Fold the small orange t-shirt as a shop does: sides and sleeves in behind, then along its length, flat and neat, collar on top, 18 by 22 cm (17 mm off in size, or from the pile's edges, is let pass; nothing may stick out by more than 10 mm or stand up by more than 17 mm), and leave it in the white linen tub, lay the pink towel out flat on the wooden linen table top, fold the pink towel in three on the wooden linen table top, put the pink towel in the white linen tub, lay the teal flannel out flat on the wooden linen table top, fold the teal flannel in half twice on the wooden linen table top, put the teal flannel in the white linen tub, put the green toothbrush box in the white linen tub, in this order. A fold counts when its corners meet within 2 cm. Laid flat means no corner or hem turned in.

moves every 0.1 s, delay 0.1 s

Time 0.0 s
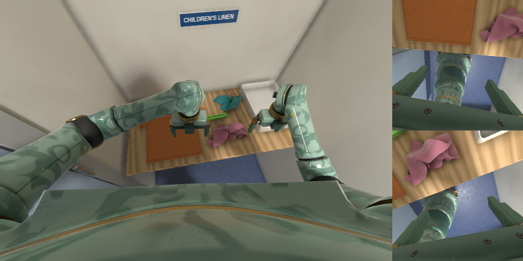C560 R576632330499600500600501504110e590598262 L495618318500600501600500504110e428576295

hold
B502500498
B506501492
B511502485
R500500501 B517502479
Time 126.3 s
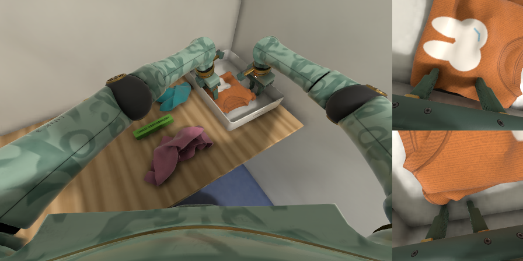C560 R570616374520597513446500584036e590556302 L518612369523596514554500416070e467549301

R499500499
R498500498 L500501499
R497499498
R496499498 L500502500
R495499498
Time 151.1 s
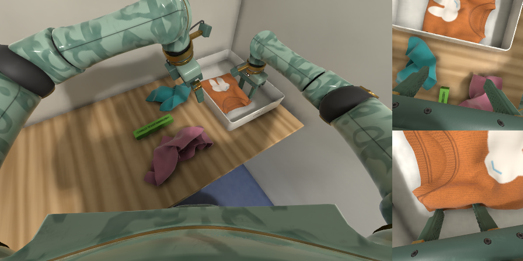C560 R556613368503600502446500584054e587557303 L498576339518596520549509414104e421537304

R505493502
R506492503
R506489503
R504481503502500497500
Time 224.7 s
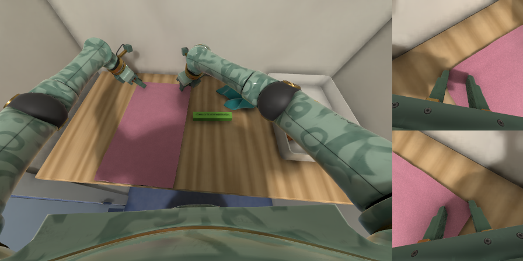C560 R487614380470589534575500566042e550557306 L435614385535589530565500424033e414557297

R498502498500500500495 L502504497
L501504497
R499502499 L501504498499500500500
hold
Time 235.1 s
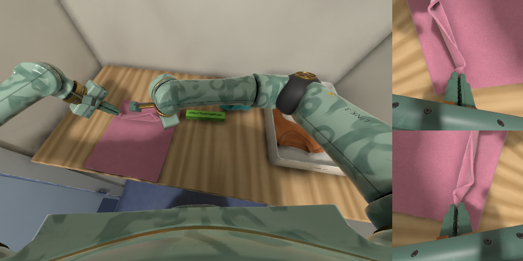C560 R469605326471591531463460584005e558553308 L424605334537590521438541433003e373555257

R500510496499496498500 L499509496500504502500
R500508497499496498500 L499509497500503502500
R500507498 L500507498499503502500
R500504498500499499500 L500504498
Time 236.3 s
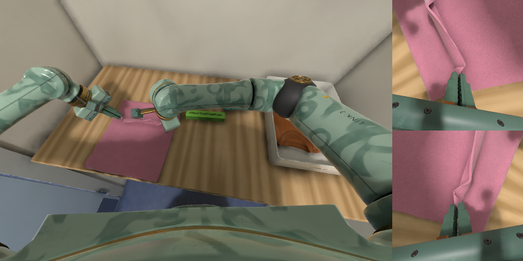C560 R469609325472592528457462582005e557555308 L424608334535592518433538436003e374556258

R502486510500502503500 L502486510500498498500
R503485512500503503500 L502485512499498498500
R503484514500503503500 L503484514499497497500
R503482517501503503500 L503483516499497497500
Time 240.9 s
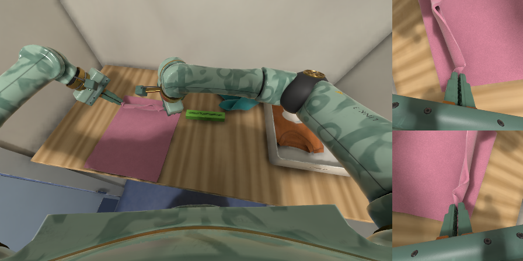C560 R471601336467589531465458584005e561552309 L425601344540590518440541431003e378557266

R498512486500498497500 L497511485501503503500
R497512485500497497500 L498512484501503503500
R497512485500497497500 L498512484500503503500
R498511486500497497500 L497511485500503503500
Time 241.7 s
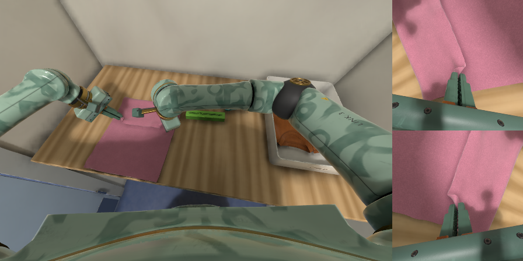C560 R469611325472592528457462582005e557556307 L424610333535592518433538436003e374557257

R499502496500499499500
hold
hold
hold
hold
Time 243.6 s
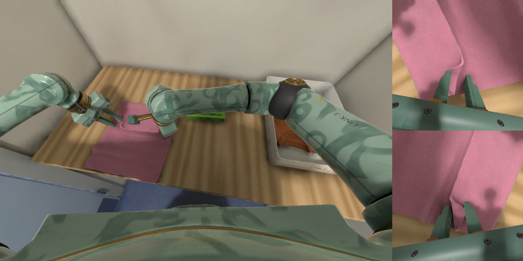C560 R468611320475594523454468582026e554556307 L423611328530594514430532437026e373556256

R497495506492497495500 L506495504493502507500
R496496505492497495510 L506496504494502508510
R496497505491498495500 L506497503494502508500
R497498504492498496500 L505498503494502507500
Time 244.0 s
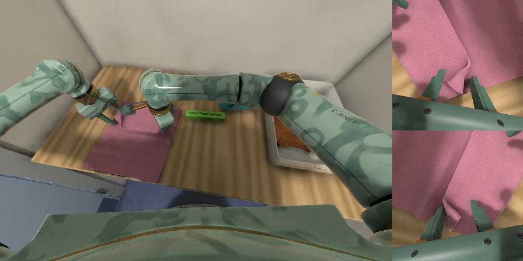C560 R466610322482598510448482584048e548552307 L425609330520598504425518437048e378556265

R498498502496499498500 L503499502496502505500
R500499500499500499500 L501499500
hold
hold
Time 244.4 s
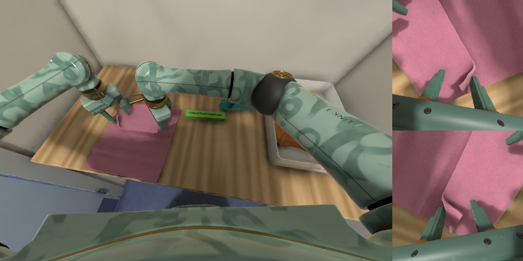C560 R465609323486599502446491584048e544551306 L427609331513599497422508438048e381556271

hold
hold
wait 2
R501501499498499499500 L499501499499500501500
R503502499497499497505 L497502498498501503504
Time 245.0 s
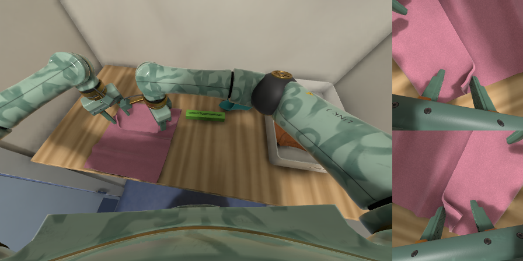C560 R465609323486599502446491584048e544551307 L427608331513599497422508438048e381556271

R504502498496499497500 L495503498498502504500
R505502496496498496500 L494503498497502505500
R506503495495498495500 L493504497496502506500
R507503495494498495505 L492504496496502507506
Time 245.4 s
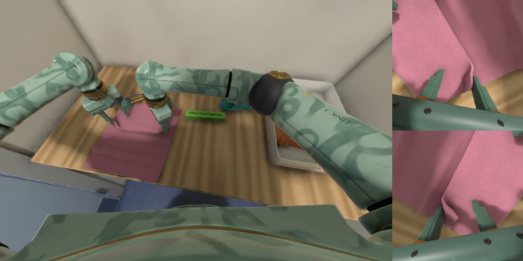C560 R467611323491600496444498583053e542551306 L425610330507600494421502439052e382556272

R508503494494498496500 L491503494496502507500
R509502492495498496500 L489500494497502506500
R510501490497499497500 L488500493498501504500
R510500489 L487500492
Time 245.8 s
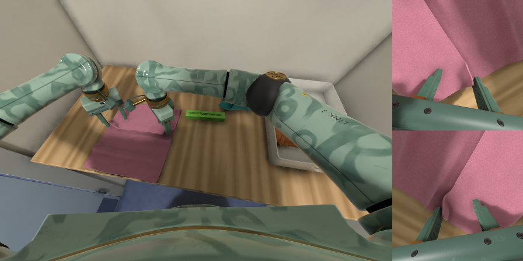C560 R470612320498599488442509581058e541551306 L420611328498599488419491442058e383555274

R511500488 L487500490
R511500486 L487500490
R511500486 L487500491
R511501488 L487500492
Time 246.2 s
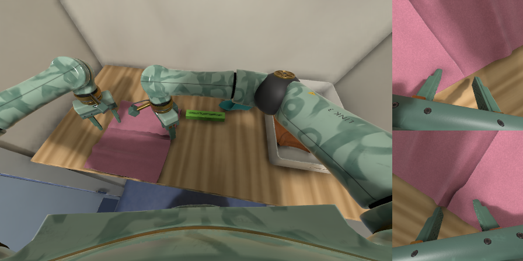C560 R475612315499599487442510581058e546551307 L415611324496599487419489442058e379554270

R510500489 L488500492
R509500490 L489500493
R508500491 L491500494
R506500492 L493500495
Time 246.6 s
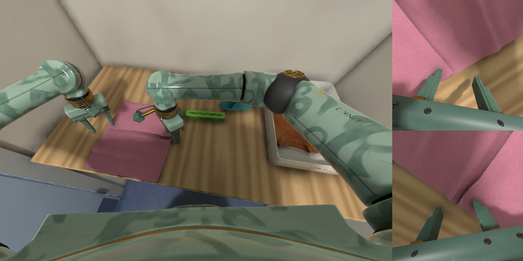C560 R479612310499599487442510581058e552552308 L410612321496599487419489442058e376553265

R505500493 L493500495
R505500495 L494499496
R503500497 L497499497
hold
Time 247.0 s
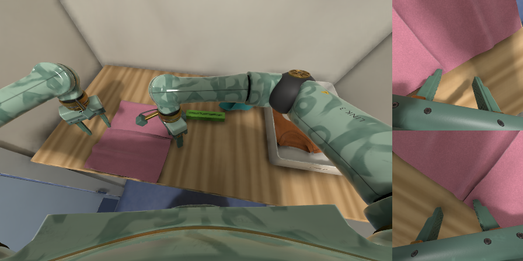C560 R482613308499599487442510581058e555552308 L407612319496599487419489442058e375552263

hold
hold
R500496498 L500497498
R500493496 L500494496
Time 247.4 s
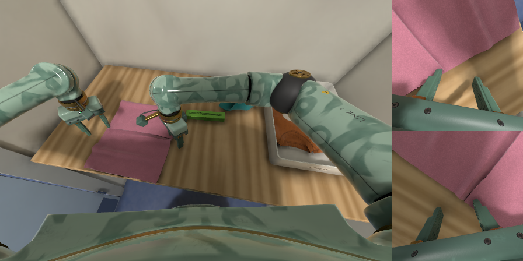C560 R482613307499599487442510581058e555552308 L406612319496599487419489442058e374552262

R499492494 L500491494
R498491493 L500490493
R497490492 L500490492
R496490491 L500491490
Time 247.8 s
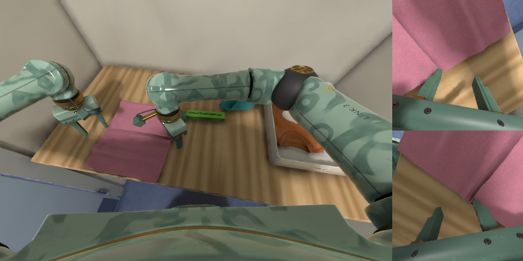C560 R481609305499599487442510581058e554550309 L406608316496599487419489442058e373550261

R495493488500500501500 L501493487500500499500
R494496486500500502496 L502495485499500498496
R491498484500500503500 L503497483499500497500
R489499482500500504500 L503499481499499496500
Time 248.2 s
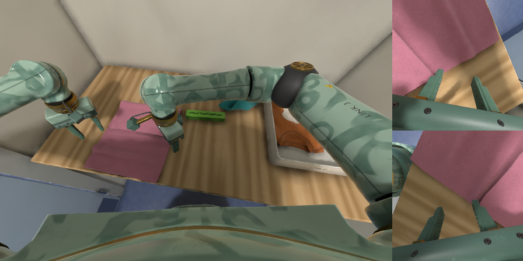C560 R479606300497599487442509581054e553548309 L407605311498599487419491442054e371547257

R487500479500500504500 L503500478499499495500
R485500478500500504495 L504500477498500495494
R485501478501500504500 L505501477498500496500
R485501479501500504500 L505501477499500496500
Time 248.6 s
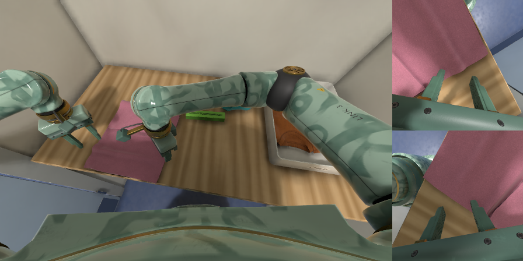C560 R473607291491599487442505581049e550550308 L409606302505599485419495442048e368544250

R485501479500500504500 L505501479499500497500
R486501481500500504500 L504501480499500497500
R487501483500500503500 L504501483499500497500
R489501485500500502495 L503501485499500497496
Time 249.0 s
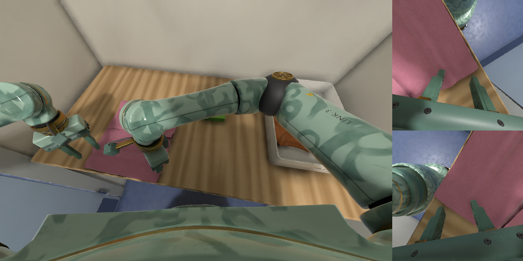C560 R467607282486598488441502581049e546552307 L410606293509598484419498442048e365541243

R490501487500500502500 L503501487
R492501489500500502500 L503501489499500498500
R496501493 L502501493
hold
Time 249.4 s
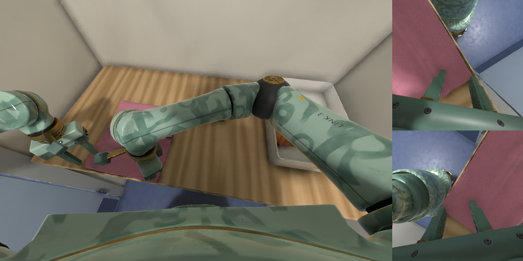C560 R463608277483598488441500581044e542553305 L412607288512598483419500442044e364538240

R500499500
L500499500
hold
hold
R500503499 L500502500
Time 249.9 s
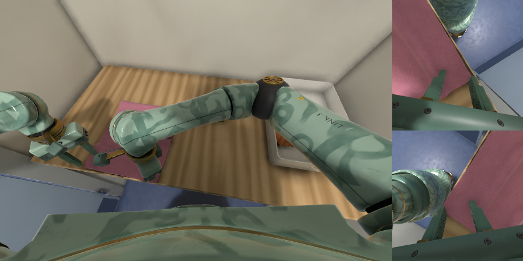C560 R463608277483598488441500581044e541553305 L412607288512598483419500442044e364538239

R500506499 L500505499
R500508499 L500508499
R499509498 L501510499
R499511498 L501511499
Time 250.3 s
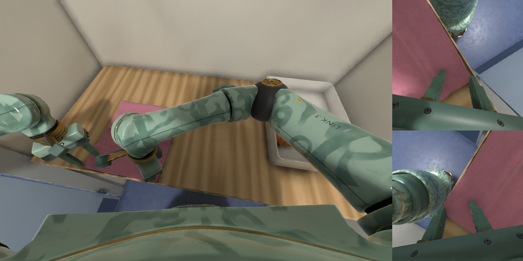C560 R463610277483598488441500581044e541555305 L412609288512598483419500442044e365539239

R500511498 L500511499
R500509498 L500509499
R500506499 L500506499
R500503499
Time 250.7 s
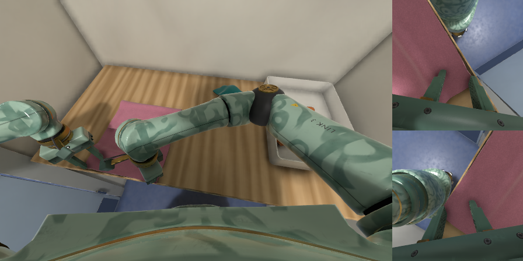C560 R462614276483598488441500581044e541558303 L412614287512598483419500442044e365541240

hold
hold
R499503500500500500496 L501502500500500500495
R499502501500500500490 L502502501500500500490
R498502501 L502502501
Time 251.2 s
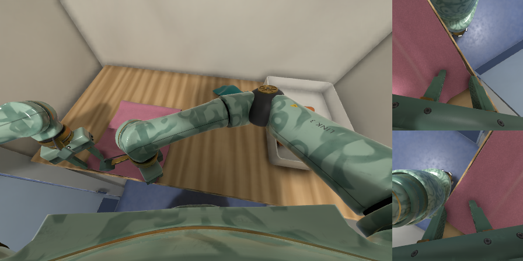C560 R462615276483598488441500581040e541558304 L412614288512598483419500442043e365541240

R498502502500500500496 L502502501500500500496
R499502502 L503502502
R499502503500500500495 L503502502500500500495
R498502503 L503502502
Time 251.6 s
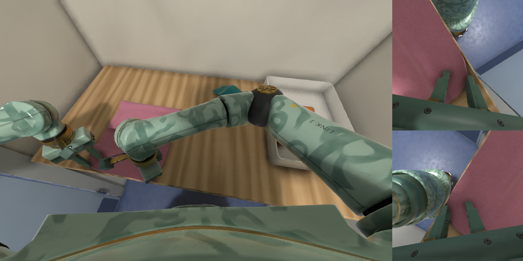C560 R461615277483598488441500581030e540558304 L413614288512598483419500442031e365541241

R498502503 L502502502
hold
hold
hold
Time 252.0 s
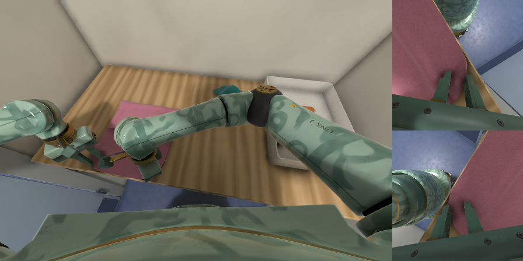C560 R461615278483598487441500581026e540558303 L413614289512598483419500442026e365542242

R499502502501501500495 L501502501500500500495
R498502503501500500490 L502502502500500500490
R498502503500500500500 L503502502
R498502503500500500495 L503502502500499500495
L503502502
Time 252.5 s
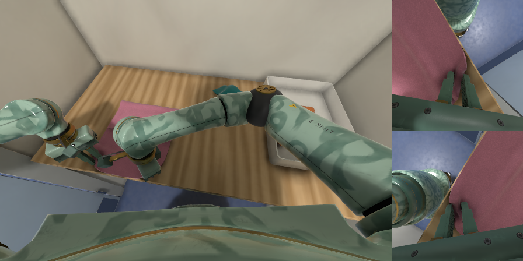C560 R460615278483598488442500581016e540558303 L414614289512598483419500442016e365543243

R499502502500500500497 L502502501500500500497
R499502503 L502502501
R499502503500500500495 L502502502
R499502502 L502502502
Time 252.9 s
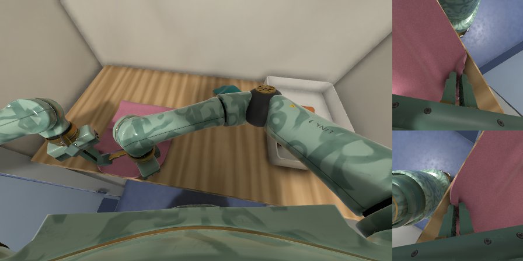C560 R460615279483598488442500581008e539558303 L415614290512598483419500441008e366543243

R499502502
L501502501
hold
hold
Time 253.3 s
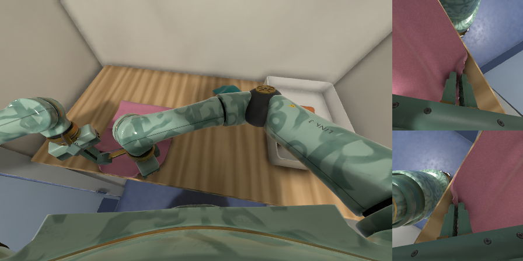C560 R459615280483598488441500581004e539558303 L416614290512598483419500441008e366544244

R500496502499502500500 L501496502500498500500
R501490504499505500500 L502490504499496501500
R501487505498506500500 L502487505498495501495
R501486505498506500500 L502486505498494501500
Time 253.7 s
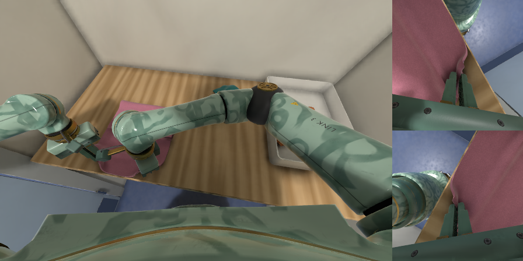C560 R460612281483598487445501584004e540556304 L416611291512598483421498438008e366544244

R502485505498506499500 L502485505498494501500
R502485506498506499500 L502485505498493501500
R502484507497507499500 L502485506498493501500
R502484507497508499500 L502484507497492502500
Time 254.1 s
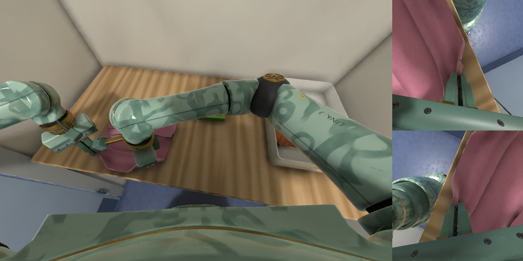C560 R460606283482597486453504588004e541552305 L417605294512597481428496431005e366543247

R502483508497509499500 L502484508497492502500
R503483509497509500500 L503484509497491502500
R503483510496510500500e507493503 L503484510497490502500
R503484511496510499500 L503484511497489502500
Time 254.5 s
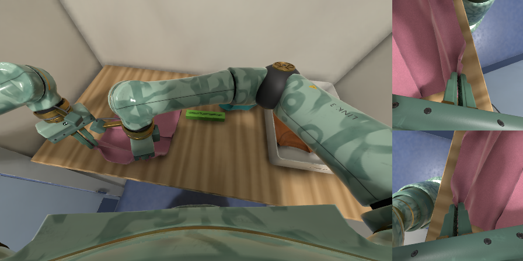C560 R461598287481597484465509593004e543547307 L418598297512597479437491423005e368543251

R503485513496511499500 L503484512496489503500
R504485514496512499500 L503485513496488503500
R505486515495513499500 L504486515496487503500
R504487516495514499500 L504487516496487503500
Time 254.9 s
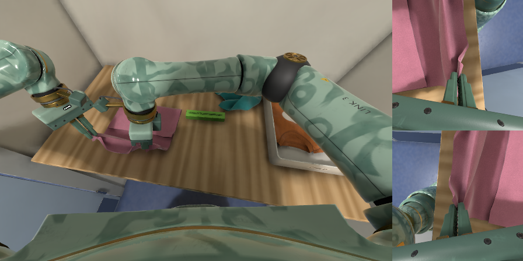C560 R463592293480596481482515597004e546543309 L419592303513596475452484414005e369542257

R504489518495514499500 L504489517496486503500
R505491518495514499500 L504492518495485503500
R506494519495515499500 L504494519495485503500
R506496520494516499500 L504496520496485503500
